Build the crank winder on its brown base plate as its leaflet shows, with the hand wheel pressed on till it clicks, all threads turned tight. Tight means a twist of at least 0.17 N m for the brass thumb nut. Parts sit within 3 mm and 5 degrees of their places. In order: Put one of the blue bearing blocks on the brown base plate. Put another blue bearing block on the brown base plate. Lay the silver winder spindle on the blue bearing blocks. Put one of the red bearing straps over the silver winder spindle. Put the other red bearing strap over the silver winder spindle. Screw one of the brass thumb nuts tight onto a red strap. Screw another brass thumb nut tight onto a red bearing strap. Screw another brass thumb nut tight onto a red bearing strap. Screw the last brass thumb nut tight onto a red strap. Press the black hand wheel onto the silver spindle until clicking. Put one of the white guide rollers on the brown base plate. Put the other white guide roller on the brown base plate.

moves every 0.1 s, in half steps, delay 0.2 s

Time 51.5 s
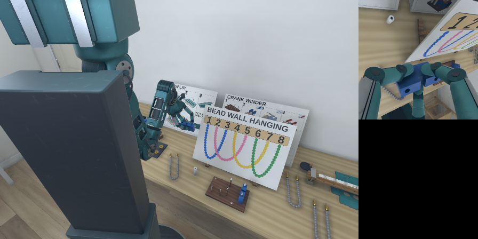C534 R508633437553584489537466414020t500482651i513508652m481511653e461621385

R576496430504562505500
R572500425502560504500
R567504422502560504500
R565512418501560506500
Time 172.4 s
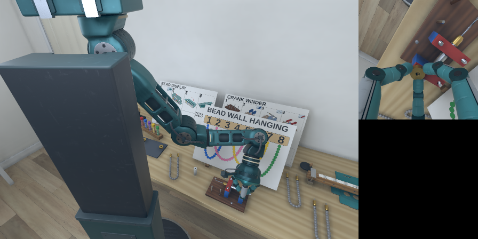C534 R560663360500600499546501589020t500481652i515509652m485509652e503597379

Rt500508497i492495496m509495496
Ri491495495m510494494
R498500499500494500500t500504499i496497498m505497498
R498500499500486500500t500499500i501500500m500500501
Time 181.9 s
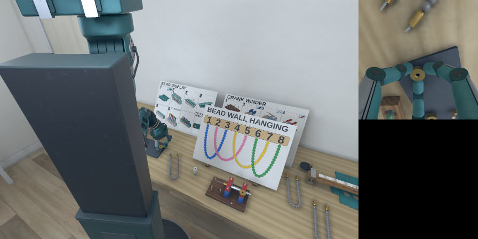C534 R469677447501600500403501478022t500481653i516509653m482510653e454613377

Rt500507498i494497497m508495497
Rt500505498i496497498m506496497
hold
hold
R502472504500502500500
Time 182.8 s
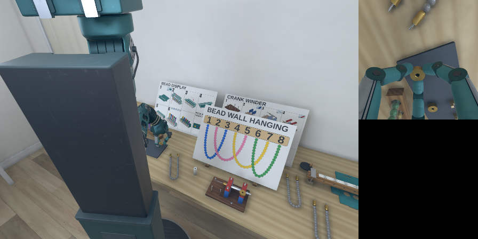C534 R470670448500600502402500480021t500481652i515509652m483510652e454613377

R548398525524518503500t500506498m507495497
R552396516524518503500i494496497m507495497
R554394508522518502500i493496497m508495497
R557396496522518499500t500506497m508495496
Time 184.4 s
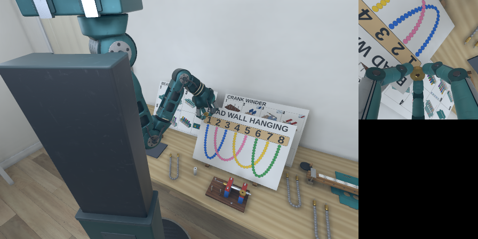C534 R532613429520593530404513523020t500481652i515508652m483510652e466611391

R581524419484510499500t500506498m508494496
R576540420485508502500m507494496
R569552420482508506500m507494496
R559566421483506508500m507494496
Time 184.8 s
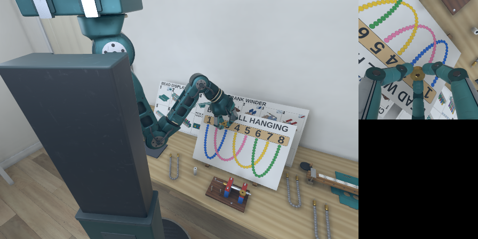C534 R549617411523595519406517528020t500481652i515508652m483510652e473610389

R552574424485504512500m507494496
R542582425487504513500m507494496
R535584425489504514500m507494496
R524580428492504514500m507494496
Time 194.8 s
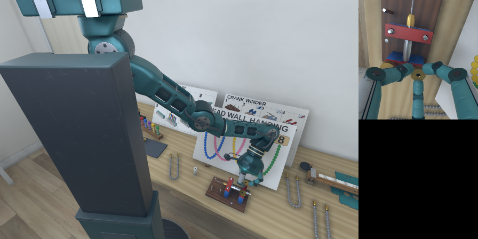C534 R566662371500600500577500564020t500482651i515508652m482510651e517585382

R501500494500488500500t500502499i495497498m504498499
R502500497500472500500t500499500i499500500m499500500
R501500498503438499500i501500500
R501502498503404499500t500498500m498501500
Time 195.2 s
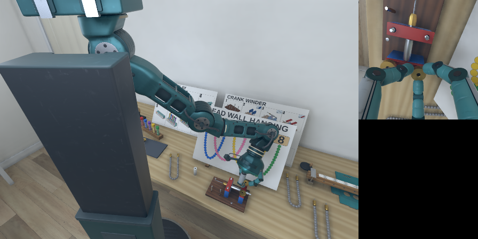C534 R566662371500600499573501569021t500482651i516509652m482510652e516585382

R498502499500388500500t500498500i501500499m497501500
R497500501498384499500m499501500
R497500501498384499500t500499500m501499500
R498500499500384500500
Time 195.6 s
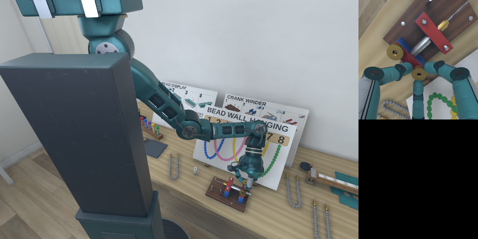C534 R567663371500600501525499597025t500480652i518510653m481511651e506595384

R498500499500384500500i501501500
R498500499501386498500t500501501i499500501m500500501
R498500499501388498500t500503501i497498501m502499501
R500500500501396498500m503498501
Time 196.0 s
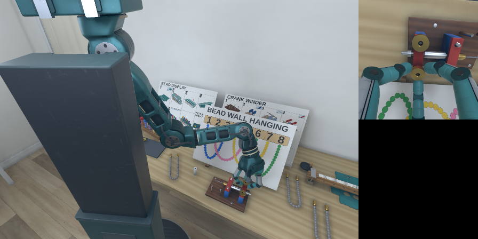C534 R566662371499600500436500576025t500479652i518510652m481511652e491604383

R500500500499440497500t500499500i496498500m504498500
R500502500501496498500t500499500m500500499
R499502502502550501500t500505498i496497498m505497498
R500502500502588501500t500509497i492495496m509495496
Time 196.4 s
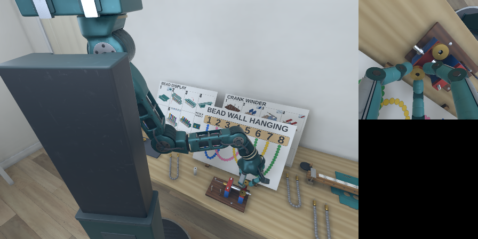C534 R566662371500600499405501530023t500479653i515509653m482510653e484607380

R502500501500608500500t500510496i490494494m511494495
R500500500498614499500t500510496i489494494m512493494
R500500500497616501500
R503500499499616502500
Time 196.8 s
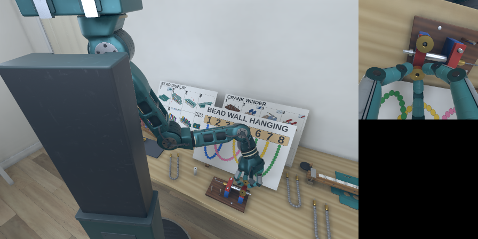C534 R566663371500600501433499574020t500481652i514508652m483510652e488605382

R503500499501616503500
R502498497502616501500
R502498497500618500500
R502498497499614502500t500508497i491495496m510495496
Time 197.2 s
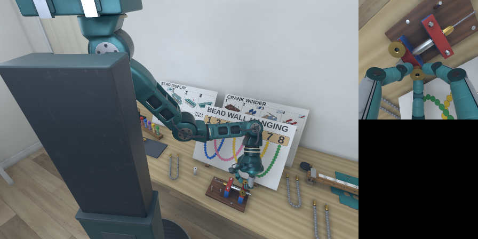C534 R566663371500600500520500598020t500481652i514508652m483510652e502597384

R500498496501570503500t500503499i496498498m504498498
R500498496501512503500t500499500i499500500m499500500
R499500497502454501500i500500499m499501500
R498500499502412501500t500498500i500500499m498501500
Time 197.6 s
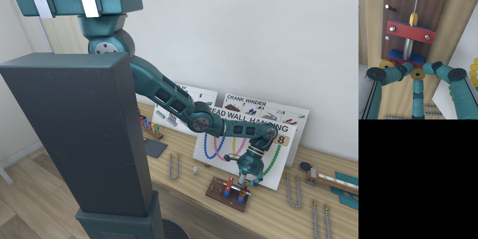C534 R566663371500600500573500569021t500481653i516509653m483510652e516586382

R497500498500390500500t500498500i500500499m497501500
R498500499500384500500t500496500i501501499m497502500
R497500501500384500500t500497500m498501500
R498500499500384500500i501501500
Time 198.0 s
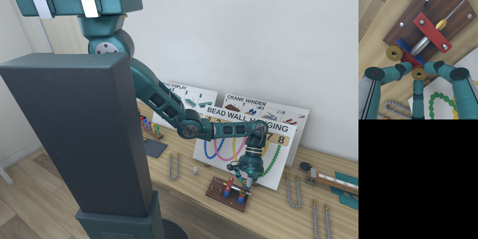C534 R566662371500600500518500598026t500479653i518510653m481511652e507594384

R498502499501384498500i503501500
R498502499501384498500t500502500i499500500m501499500
R497500501501386498500t500505500i496498500m504498500
R500500500499390497500t500505500i496498500
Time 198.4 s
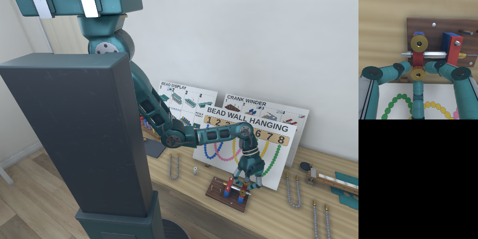C534 R566662370499600500448499585029t500476653i519511652m480512652e492604383

R501500498499430497500t500505500i496498500m504498500
R500500500501484498500t500500499i496498500m500500499
R499502502502540501500i496498500m500500499
R499502502502582501500t500503499i498499499m504498499
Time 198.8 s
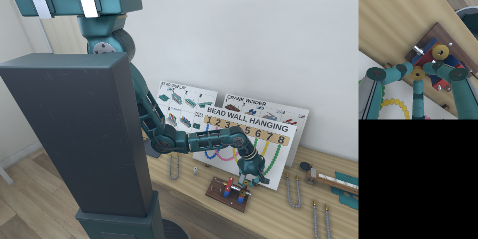C534 R567662370500600499405501530022t500481653i516509652m481511653e484607380

R499500502500606500500t500508498i495497497m508495497
R501500503500614500500t500511496i491495494m512493495
R502500501499616502500t500511495i490494494m512493494
R503500499499616502500t500510496
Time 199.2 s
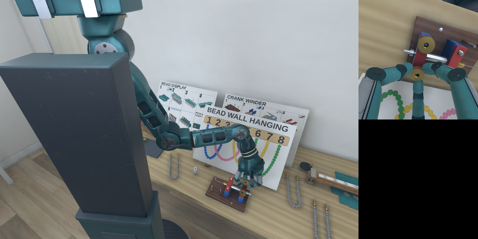C534 R566663371500600500437500578021t500481653i514508652m482510653e488606382

R503498499499616502500
R503498499499616502500m511493495
R503498499499618502500
R502498497502616501500
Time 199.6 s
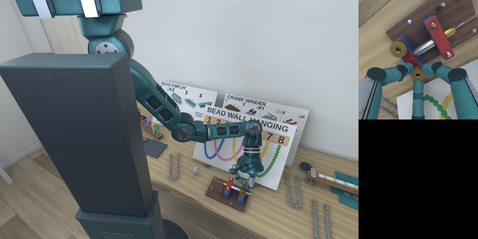C534 R566663371500600500516500599020t500482652i514508652m483510652e502598384

R500498496502588501500
R500498496501544503500
hold
hold
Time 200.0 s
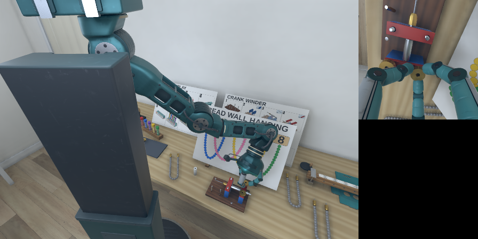C534 R566663371500600500573500568020t500482652i515508652m483510652e516586382

R498500499500500500500
hold
hold
hold
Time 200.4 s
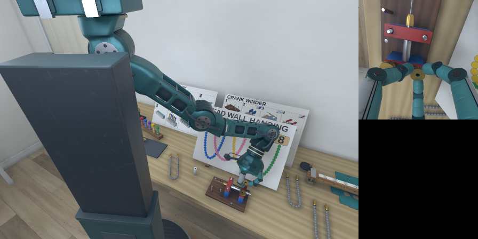C534 R566663371500600499577501564020t500482652i514508652m483510652e517584382

hold
R499498497502488501500t500505498i494496497m506496497
R500498496502472501500t500501500i499500500m501500500
R500500496501436498500t500499500i501500500m499500500
R501500498501404498500t500498500i501501500m499501500
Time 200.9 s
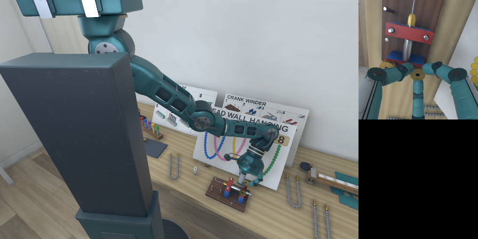C534 R566663371499600500573501568020t500482653i515509652m483510652e517585382

R498500499500386500500t500498499i501500499m498501500
R498500499500384500500t500498500i501501499m497502500
R497500501500384500500t500497500i502501499
R497500501500384500500
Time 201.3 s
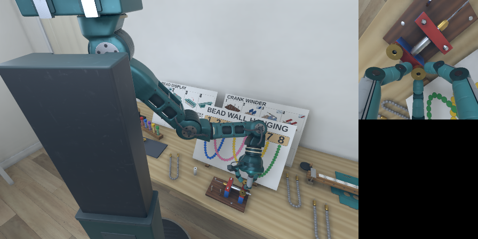C534 R567663371499600500514500599025t500479653i517510652m481511653e506595384

R498502499498384499500t500498500i502501500
R498502499499386497500t500504500i499499501m503498500
R498500499501388498500t500506500i497498501m505497500
R500500500501396498500
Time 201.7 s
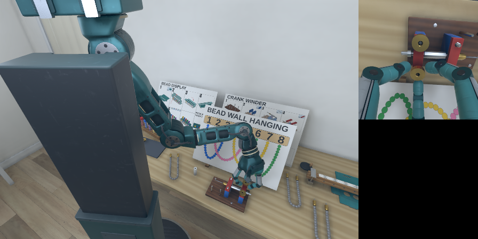C534 R566663371499600499435500576030t500477653i519511652m479512653e491604383

R500500500501440498500t500501499i495497500m505497500
R500500500501496498500i495497500m500500499
R497502501502550501500i497499499m500500499
R499502502502588501500t500506498i496498497m506496497
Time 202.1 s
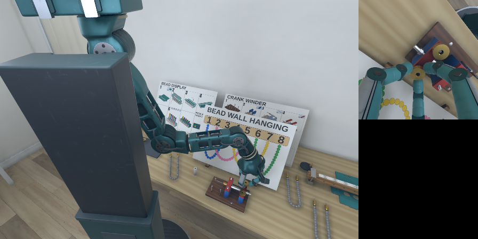C534 R567662371500600499405501530023t500481653i516509653m482510653e484607380

R502500501500608500500t500510497i493496495m511494495
R502500501500614500500t500511496i492495495m512493495
R502500501499616502500i490494495m512493494
R500500500499616502500t500510496m512492494
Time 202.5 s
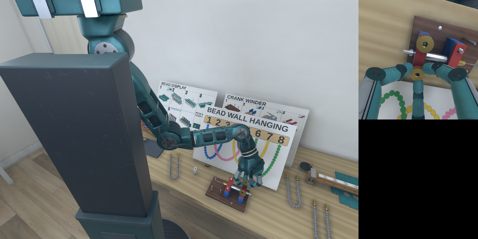C534 R566663371500600500441500581020t500481653i515509652m483510652e488605382

R500498500499618502500
R501498498501618503500
R501500498501616503500
R501498498501612503500t500508497i491495496m510494496
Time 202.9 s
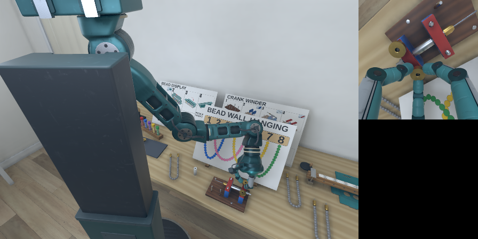C534 R566663371501600500520500598020t500482652i515509652m483510652e502598384

R499498497499570502500t500503499i496498498m504497498
R499498497501514503500t500499500i500500499m499500500
R501500498502454501500i500500499m499501500
R500500500502412501500t500498500i501500500m498501500
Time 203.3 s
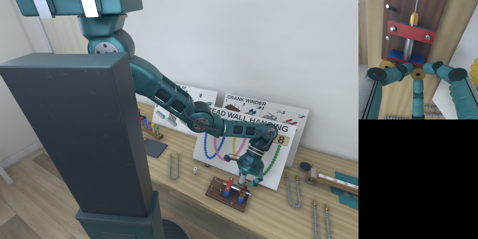C534 R566663371500600499573501569021t500482653i516509653m483510653e516586382

R497500501500390500500t500498500i501500500m497501500
R497500501500384500500t500496500i502501500m497502500
R497500501500384500500
R498500499500386500500i502501500
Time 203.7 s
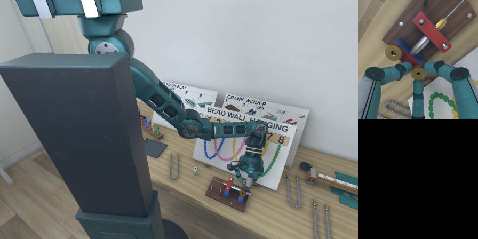C534 R567663371499600500518500598026t500479653i518510653m481511653e507594384

R498502499501384498500i502501500
R498500499501384498500t500503500i498499500m502499500
R497500501501386498500t500506500i495497500m505497500
R498500499499390497500
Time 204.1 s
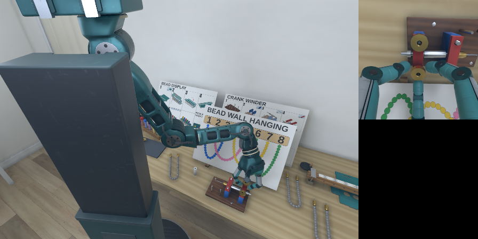C534 R567663371499600500439499579031t500476653i520511653m479512653e492604383

R501500498499430497500t500506500i495497500m505497500
R500500500501484498500t500501499i495497500m501500500
R499502502502542501500t500504498i496498498m506497497
R499502502502582501500t500507496i492495495m511494494
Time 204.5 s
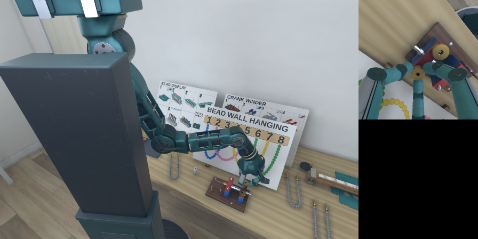C534 R567662371500600499404501529022t500481654i516509653m482510654e484607380

R499502502500606500500t500509497
R499500502500614500500t500509496i491495495m511494495
R500500500500616500500t500509496i490495495m512493494
R502500501499616502500t500510496
